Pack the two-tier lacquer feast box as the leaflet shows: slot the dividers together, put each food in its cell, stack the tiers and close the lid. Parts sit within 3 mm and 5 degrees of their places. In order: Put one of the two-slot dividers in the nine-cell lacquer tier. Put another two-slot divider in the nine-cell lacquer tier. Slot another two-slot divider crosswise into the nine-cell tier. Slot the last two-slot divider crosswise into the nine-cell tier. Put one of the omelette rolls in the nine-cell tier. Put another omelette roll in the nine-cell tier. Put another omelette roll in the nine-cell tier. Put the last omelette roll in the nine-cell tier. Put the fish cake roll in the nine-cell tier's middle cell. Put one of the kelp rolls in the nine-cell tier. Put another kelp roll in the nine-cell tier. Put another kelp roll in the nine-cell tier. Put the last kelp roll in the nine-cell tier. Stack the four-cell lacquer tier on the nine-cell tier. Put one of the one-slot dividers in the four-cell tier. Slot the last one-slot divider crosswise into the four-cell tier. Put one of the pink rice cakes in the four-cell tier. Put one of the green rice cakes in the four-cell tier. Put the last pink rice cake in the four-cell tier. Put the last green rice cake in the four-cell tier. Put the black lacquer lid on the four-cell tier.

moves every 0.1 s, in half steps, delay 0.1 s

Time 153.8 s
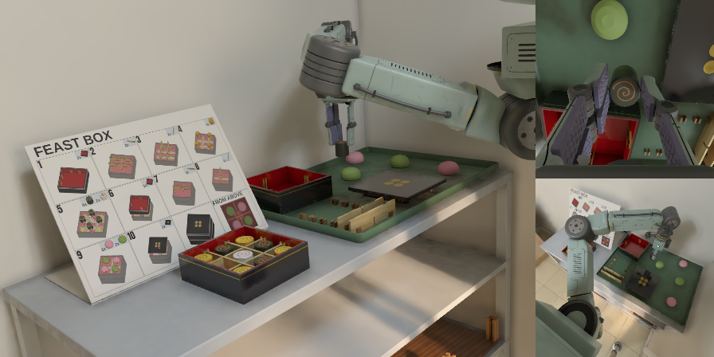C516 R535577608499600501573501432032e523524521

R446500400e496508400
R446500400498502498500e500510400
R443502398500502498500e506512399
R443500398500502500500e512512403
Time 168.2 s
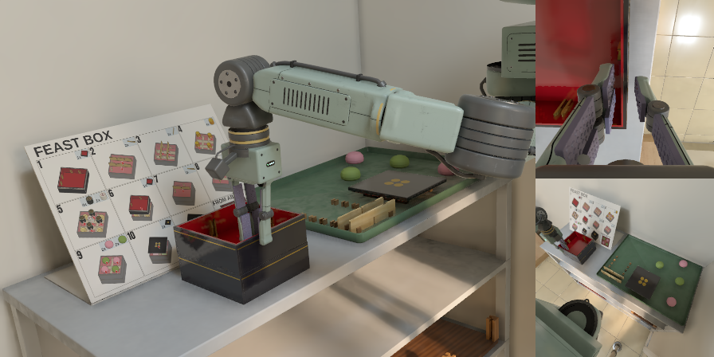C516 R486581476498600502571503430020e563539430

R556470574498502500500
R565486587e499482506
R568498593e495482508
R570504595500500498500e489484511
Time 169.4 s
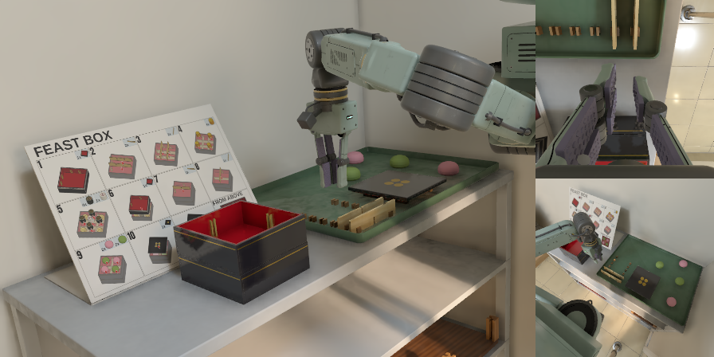C516 R525578529499600500570501428017e552525443

R554546574e438524551
R538556553502502498500e445542541
R521556530
R509544511
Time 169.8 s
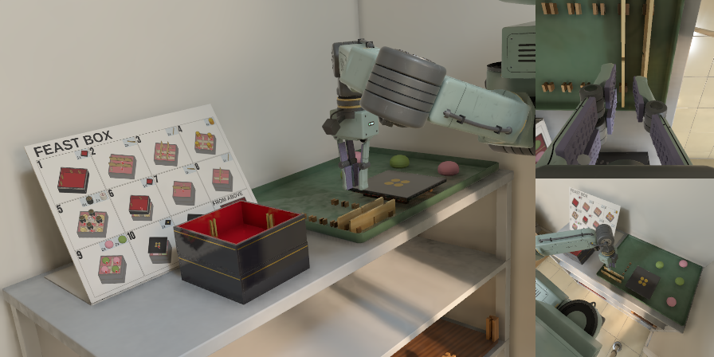C516 R536587544500600499569500428017e540527454

R502526502
hold
R500502500
hold
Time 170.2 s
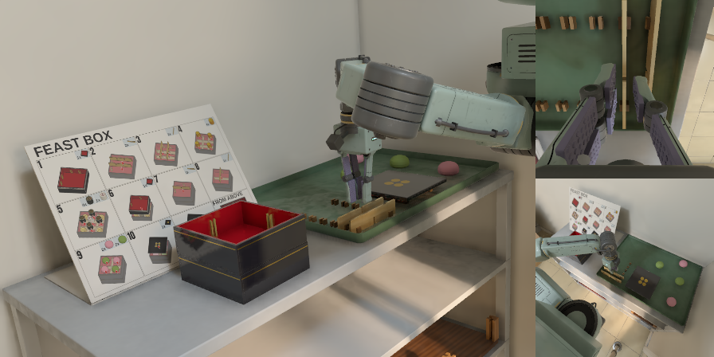C516 R537593545500600500569500428017e538531455

hold
R498516500
R498532500
R500538500
R500528500
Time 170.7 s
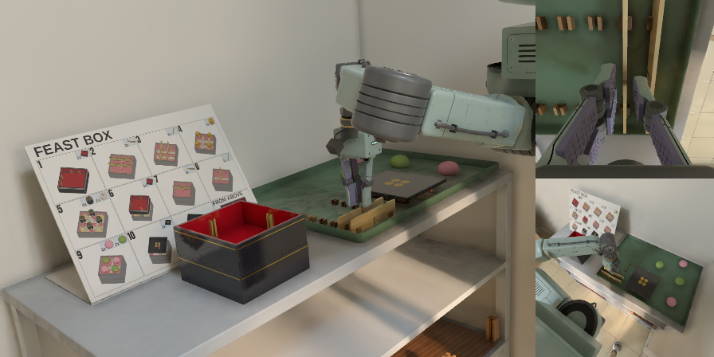C516 R537596545500600500569500428017e537532455

R500516500
R500506500
Re502490502
R500500500500500500483
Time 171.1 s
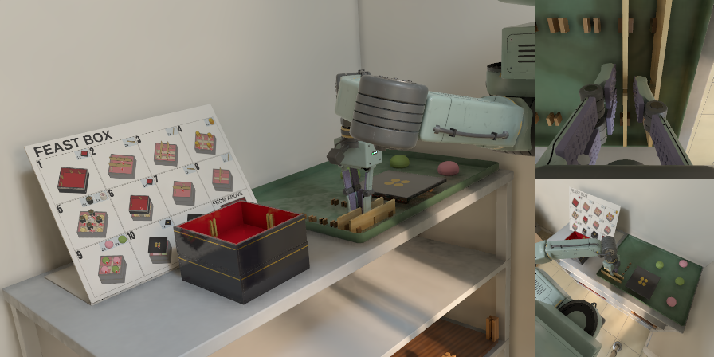C516 R537600545500600500569500428017e537534455

hold
hold
hold
hold
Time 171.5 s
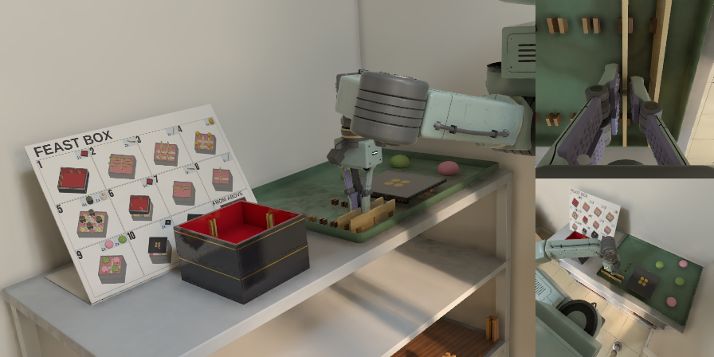C516 R537600545500600500569500428006e537533455

hold
hold
hold
hold
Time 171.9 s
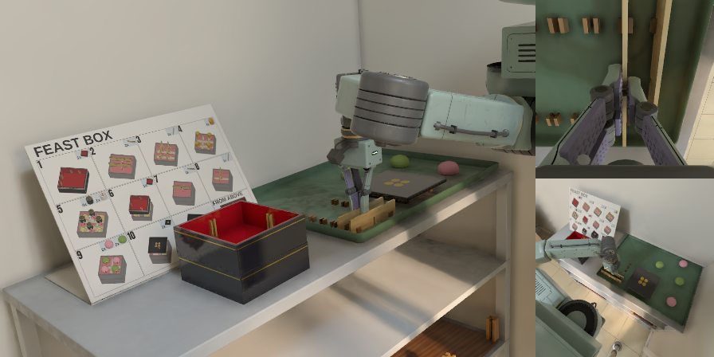C516 R537600545500600500569500428003e537533455

hold
R500486500
R500472500
R500458500
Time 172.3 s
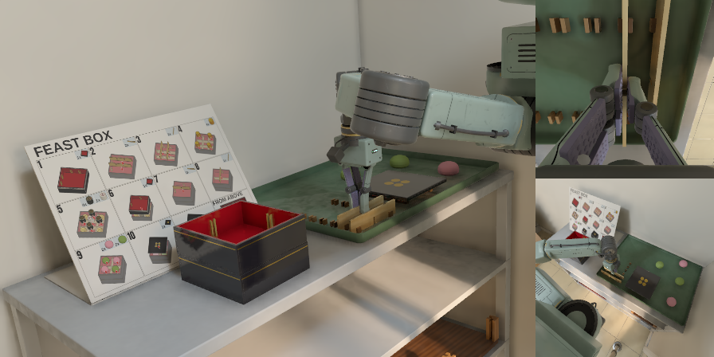C516 R537599545500600500569500428003e537533455

R498450496
R483436485498498500500
R465426471e527474482
R446432456498500502500e532482471
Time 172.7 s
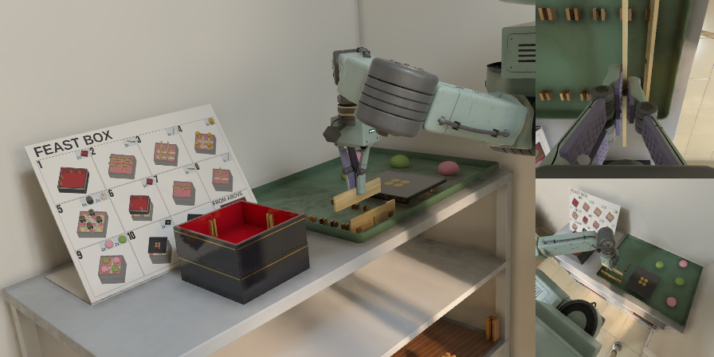C516 R535587543500600500570500428003e539530454

R431444443498500502500e533492467
R420458436496498502500e528502470
R418468434e524504474
R418474434496498504500e520504478
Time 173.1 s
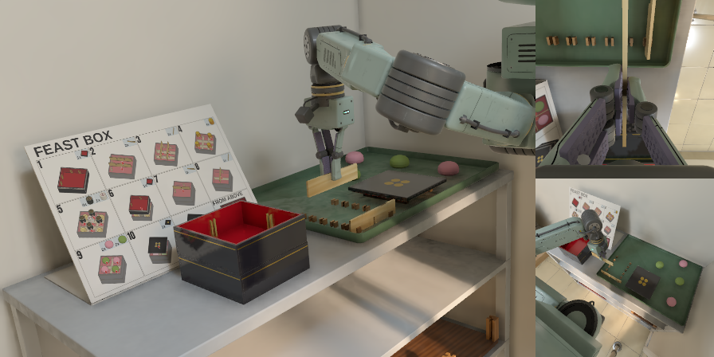C516 R520576531499600498570500429003e546528447

R418476433e518504480
R416478431e513504487
R416478431496500502500e507504491
R416480433496498504500e504502496
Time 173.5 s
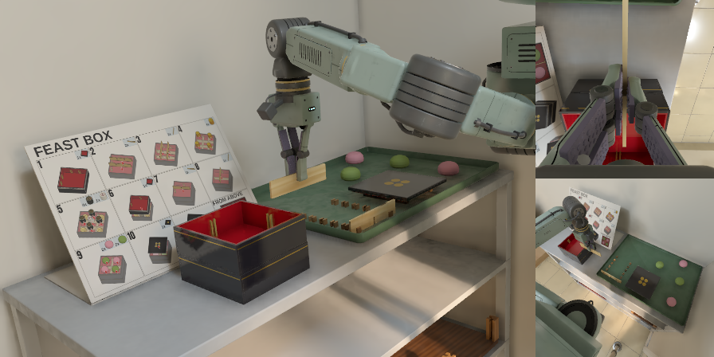C516 R503570517498600498571500429003e550529443

R414482431496498504500
R418486433e498500502
R420492434496500504500e496498504
R431504443e494502504
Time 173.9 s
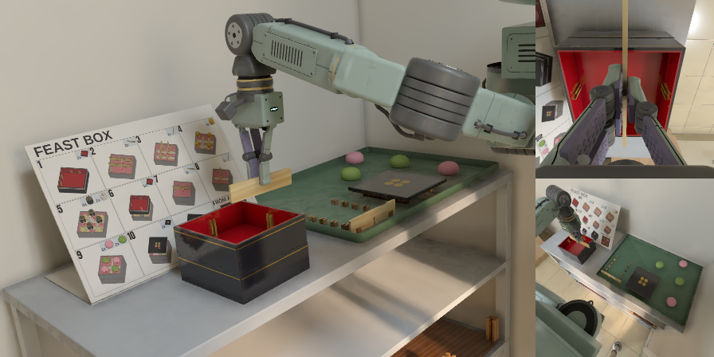C516 R486567503496600496571500430003e549530443

R449518460
R470526478
R489528493498500502500
R500518500
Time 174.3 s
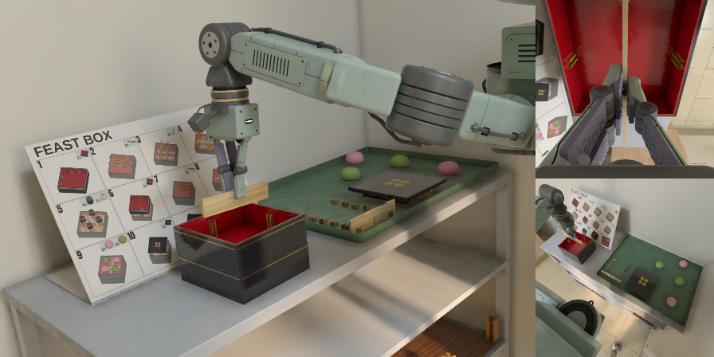C516 R477570496495600495571500430003e548532444

hold
hold
R498508500
R496514500
R498520500
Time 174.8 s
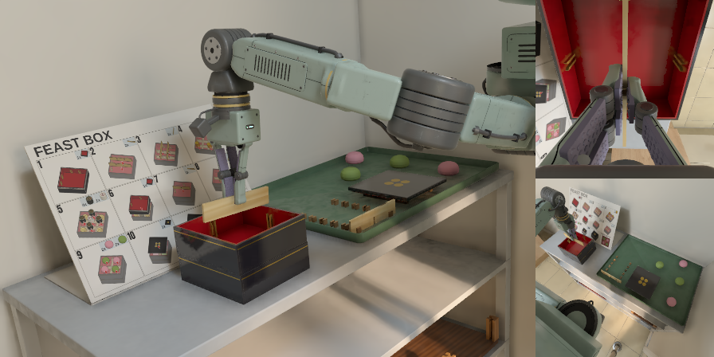C516 R477572496494600494571500430003e548533443

R500518500
R502512502
R504508504
R502510502505500494500e498502500
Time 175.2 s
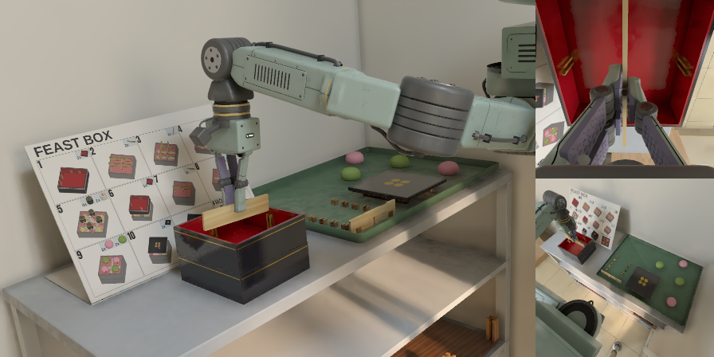C516 R477576496494600494571500430003e548535443

R498514498511500489500e500498500
R496520498509500491500e502494500
R498526498e506494498
R500530500e502502498
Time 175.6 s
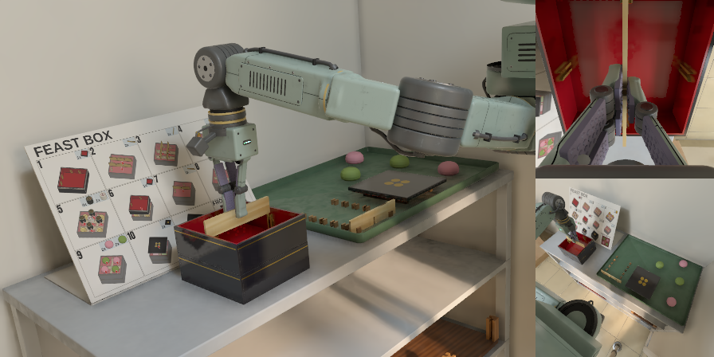C516 R477579496500600500571500430003e548535443

R500536500e501516494
R500534498e501516494
R498530498
R500516500
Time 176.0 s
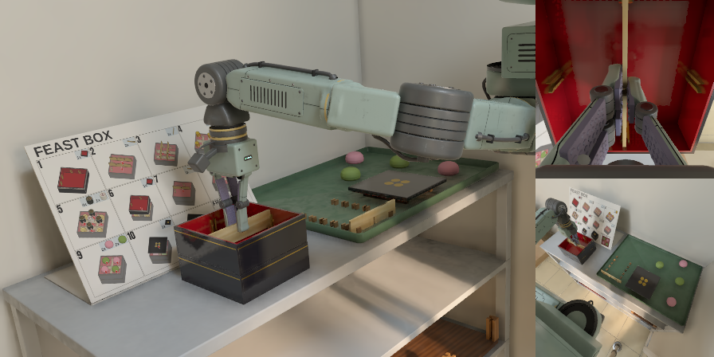C516 R477586496500600500571500430003e548537442

R500506500
hold
hold
R500504500500500500510
R500504500500498500508
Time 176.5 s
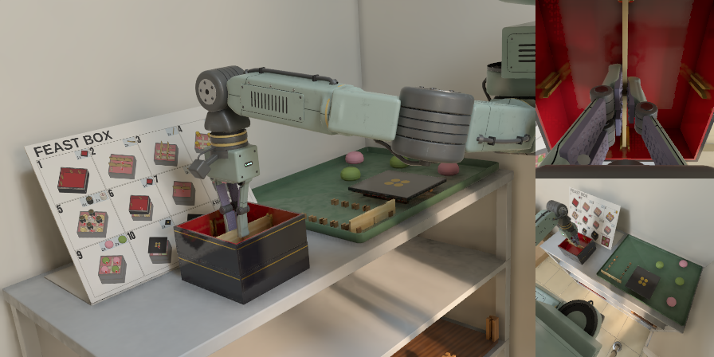C516 R477587495500600500571500430003e548537441

hold
R500498500500500500500
R500492500
R500480500
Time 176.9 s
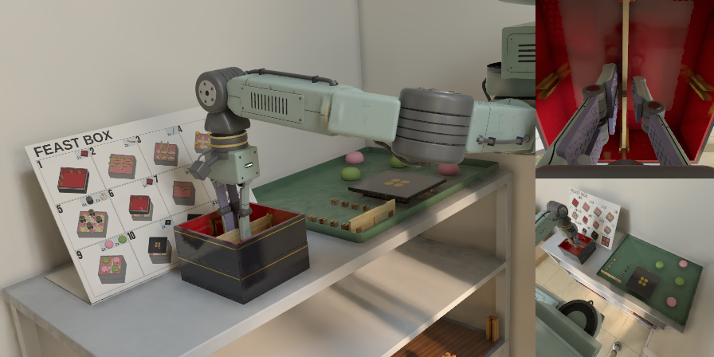C516 R477588495500600500572500430014e548538441

R500466500
R500456500
R517454511500500500503e506472503
R549460532e516470497
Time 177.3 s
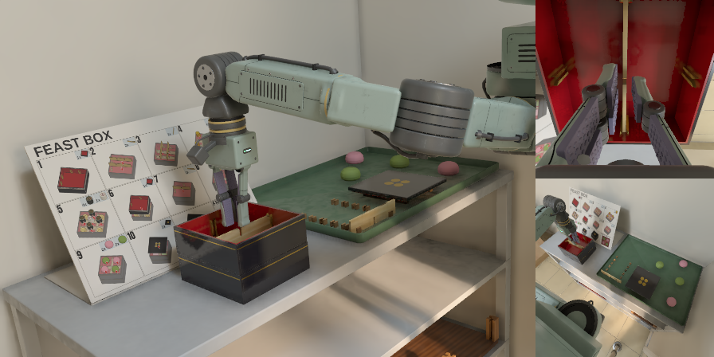C516 R477580496500600500572500430014e548535442

R574472548e521476490
R591486559500502500500e521484488
R595498560e519488488
R600504564e513490493
